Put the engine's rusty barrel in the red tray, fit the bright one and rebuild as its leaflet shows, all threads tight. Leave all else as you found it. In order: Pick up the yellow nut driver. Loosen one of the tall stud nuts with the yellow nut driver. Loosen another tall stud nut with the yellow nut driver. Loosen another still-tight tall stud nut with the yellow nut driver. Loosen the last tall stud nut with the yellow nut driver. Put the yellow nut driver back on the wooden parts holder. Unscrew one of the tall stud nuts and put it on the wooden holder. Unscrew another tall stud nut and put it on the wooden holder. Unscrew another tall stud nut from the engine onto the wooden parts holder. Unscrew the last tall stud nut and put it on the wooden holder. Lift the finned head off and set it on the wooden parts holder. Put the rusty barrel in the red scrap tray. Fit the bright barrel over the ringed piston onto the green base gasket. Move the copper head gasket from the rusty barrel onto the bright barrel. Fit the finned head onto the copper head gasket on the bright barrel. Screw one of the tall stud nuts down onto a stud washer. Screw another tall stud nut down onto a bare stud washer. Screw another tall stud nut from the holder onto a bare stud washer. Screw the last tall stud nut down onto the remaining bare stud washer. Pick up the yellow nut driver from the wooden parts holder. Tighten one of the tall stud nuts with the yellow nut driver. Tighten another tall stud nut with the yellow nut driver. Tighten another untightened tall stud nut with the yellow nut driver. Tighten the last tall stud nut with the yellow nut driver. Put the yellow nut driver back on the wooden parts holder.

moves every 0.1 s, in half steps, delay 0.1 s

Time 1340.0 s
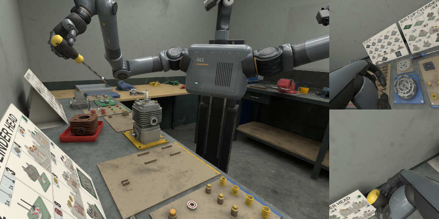C517 R418496395533559427414551503025t517525623i525566625m506566624r486565621e440521490 L586514329500600500548500588006t517470608i525438609m506456575r487460566e665478410

Rr499494498
Rr499494498
Rr499495498
Rr499495498
Rr499495499
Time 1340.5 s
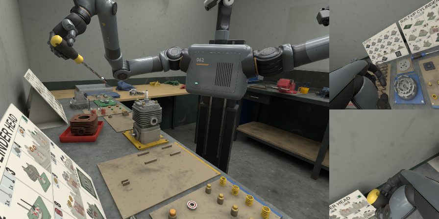C517 R418496395533559427414551503025t517525623i525566625m506566624r486565621e440521490 L586514328500600500548500588006t517470608i525438609m506456575r487460566e665478410

Rr498495499 B500500500
R502502496r499495499
R507508491502498500500r499494498
R513516483504498502500r499494498e500496496
R518526472506498501500r499494498e500494494
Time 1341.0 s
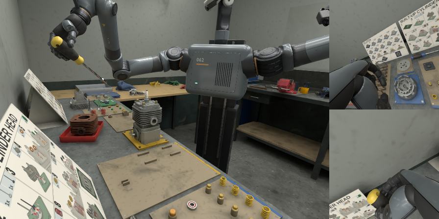C517 R420498392534561428414551503025t517525623i525566625m506566624r486565621e441521489 L586514328500600500548500588006t517470608i525438609m506456575r487460566e665478410

R525534464508498501500r499495498e499492490
R531544457512496501500r499495499e499488490
R534552455512498503500r499495499e499486488
R536558455514500503500r499495499e501488484
R539564457516502503500r499494498e500482480
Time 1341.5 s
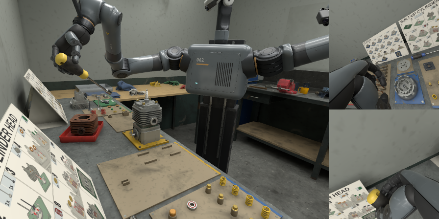C517 R428512381534569436413549507025t517525623i525566625m506566624r486565621e440518486 L586515328500600500548500588006t517470608i525438609m506456575r487460566e665478410

R539570461516504505500r499494498e500480480
R537574465518506504500r499494498e502478476
R534576471520508504500r499495498e502472476
R526578478520514504500r499495498e504472472
R517580487522518502500r499495498e505468467
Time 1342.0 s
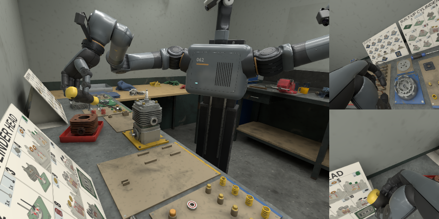C517 R437533372526580447412543521025t517525623i525566625m506566624r486565621e441511479 L586515328500600500548500588006t517470608i525438609m506456575r487460566e665478410

R509578493522520502500r499495499e506464471
R498572502524524502500r498495499e509460465
R487568511524528500500r499495499e511460467 Le500496500
R475560518524530500500r499494498e511458469 Le500500502
R462554525524530498500r499494498e514460471
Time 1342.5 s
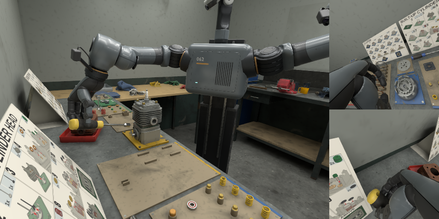C517 R435553374515591461420534550025t517525623i525566625m506566624r486565621e443501470 L586515328500600500548500588006t517470608i525438609m506456575r487460566e665478410

R452536528524532496500r499494498e516460471
R447528533522532496500r499495498e516464475
R443516535520530496500r499495498e516468475
R445506535518526495500r499495499e516472479
R452498528514520495500r498495499e515478483
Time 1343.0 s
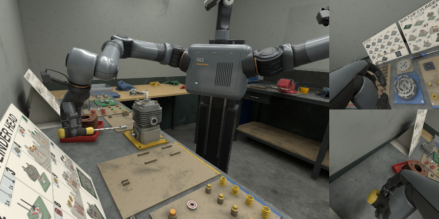C517 R422560382510596474438526574025t517525623i525566625m506566624r486565621e447493464 L586515328500600500548500588006t517470608i525438609m506456575r487460566e665478410

R462496523510516497500r499495499e511486485
R473496516506512498500r499494498e507492489
R483496511504508498500r499494498e505494494
R491496507r499494498
Rr499495498
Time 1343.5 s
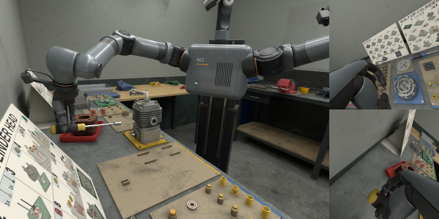C517 R414560387510597479448523582025t517525623i525566625m506566624r486565621e449489461 L586515328500600500548500588006t517470608i525438609m506456575r487460566e665478410

Rt507544480r499495498
Rr499495498
Rr499495499
R500504500r498495499
R504518500502500500500r498495499
R506536498r499495498
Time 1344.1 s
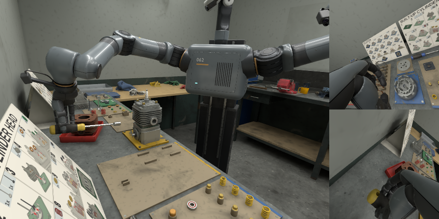C517 R414561387510597480448523582025t517525623i525566625m506566624r486565621e449489461 L586514328500600500548500588006t517470608i525438609m506456575r487460566e665478410

R510556495502500500500r499495498
R512568497r499495498
R510568497502500500500r499495499
R506560498502500500500r499495499
R504552500r499495499
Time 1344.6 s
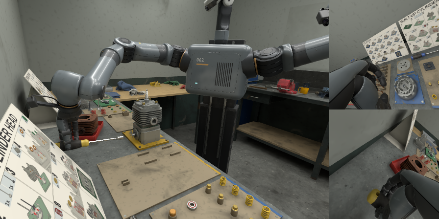C517 R417578386510598482448521583025t517525623i525566625m506566624r486565621e451499456 L586515328500600500548500588006t517470608i525438609m506456575r487460566e665478410

R502542502t506544480r499495498
R502534500r499494498e507512487
R500524500r499494498e507506489
R502510500r499495499e502506498
Rr499495499e498504502
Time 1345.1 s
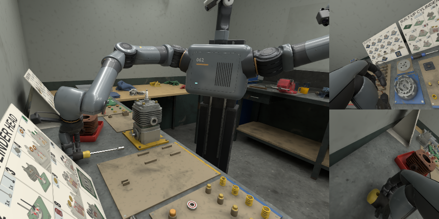C517 R417587386510598482448521583025t517524623i525566625m506566624r486565621e452502454 L586515328500600500548500588006t517470608i525438609m506456575r487460566e665478410

Rr499495498
Rr499494498
Rr499494498
Rr499495498
R500502500r499495498
R500506500r499495498
R500510502r499495499
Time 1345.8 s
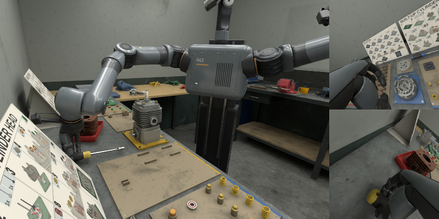C517 R417587386510598482448521583025t517524623i525566625m506566624r486565621e452503454 L586515328500600500548500588006t517470608i525438609m506456575r487460566e665478410

R500508502r499495499
R500508500r499495499
R500508500r499494498
R500508500m500485494r499494498
R500508500r499494498
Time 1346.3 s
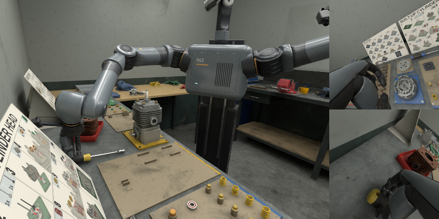C517 R417590386510598482448521583025t517524623i525566625m506566624r486565621e453505454 L586515328500600500548500588006t517470608i525438609m506456575r487460566e665478410

R500510502r499495498
R500498500r499495499
R500498500i498474489r499496499
R500500500r499495499
Rr499495498
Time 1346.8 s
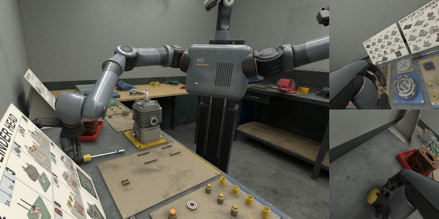C517 R417590386510598482448521583025t517524623i525566625m506566624r486565621e453505454 L586515328500600500548500588006t517470608i525438609m506456575r487460566e665478410

Rr499495498
Rr499495498
Rt505540484i498476491m500487495r499496499
Rt502520495i500489497m500494498r499498500
Rt500499500i500501500m500500501r500501500
Rm500501500
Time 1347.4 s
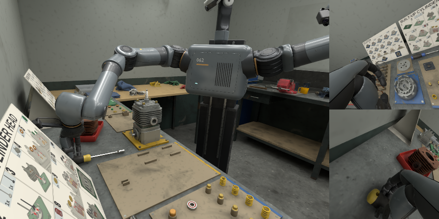C517 R417590386510598482448521583026t517523624i525566625m506566625r486565621e453505454 L586514328500600500548500588006t517470608i525438609m506456575r487460566e665478410

Rt500499500i500502500m500502500r500502500
Rt500499500i500502500m500502500r500502500
Rt500497500i500503500m500504500r500504500
Rt500492500i501509500m500509500r499510500
Rt500494500r499510500
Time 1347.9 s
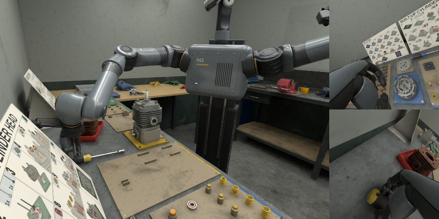C517 R417590386510598482448521583034t517520624i526571625m506571625r485569621e453505454 L586515328500600500548500588006t517470608i525438609m506456575r487460566e665478410

hold
Rt500500499i500504500m500502500
Rt500501500r500501500
hold
hold
R500484502i500502500
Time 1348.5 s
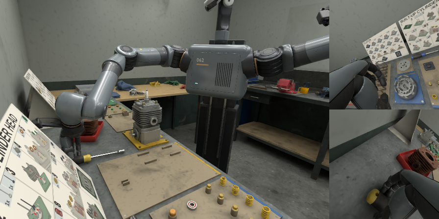C517 R417590386510598482448521583045t517516624i526577625m506577625r485578621e453505454 L586515328500600500548500588006t517470608i525438609m506456575r487460566e665478410

R500462502
R498434500i500501500
R500418502i500499500
R501408510
R500406520e486442529
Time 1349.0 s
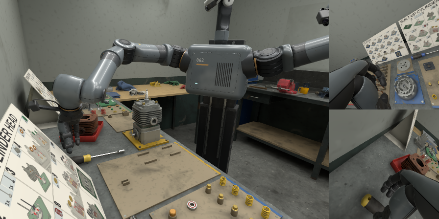C517 R417573387510598482448521583046t517516624i526578625m506577625r485578621e450496459 L586515328500600500548500588006t517470608i525438609m506456575r487460566e665478410

R499404532e483442542
R500404542e482448552
R500408544e484456553
R500416542e490458547
R501438532
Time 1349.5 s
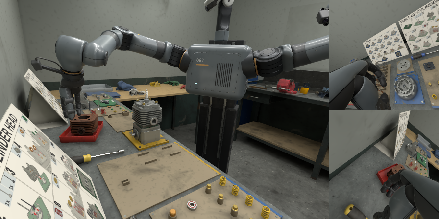C517 R417547397510598481448521583045t517516624i526578625m506577625r485578621e446482472 L586514328500600500548500588006t517470608i525438609m506456575r487460566e665478410

R500460520
R501480508
R498494502502500500500
hold
hold
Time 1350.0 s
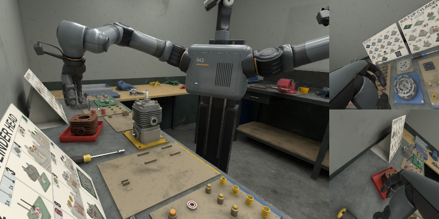C517 R417542400510598482448520583045t517516624i526578625m506577625r485578621e445479475 L586515328500600500548500588006t517470608i525438609m506456575r487460566e665478410

hold
hold
hold
hold
hold
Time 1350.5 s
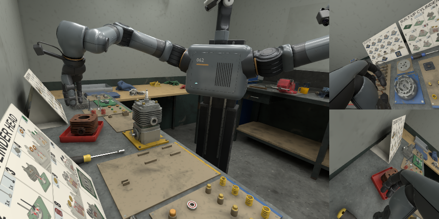C517 R417542400510598482448520583045t517516624i526578625m506577625r485578621e445479475 L586515328500600500548500588006t517470608i525438609m506456575r487460566e665478410

hold
hold
hold
hold
hold
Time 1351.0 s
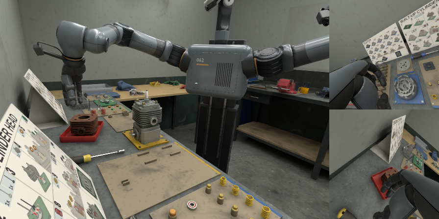C517 R417542400510598482448520583045t517516624i526578625m506577625r485578621e445479475 L586515328500600500548500588006t517470608i525438609m506456575r487460566e665478410

done
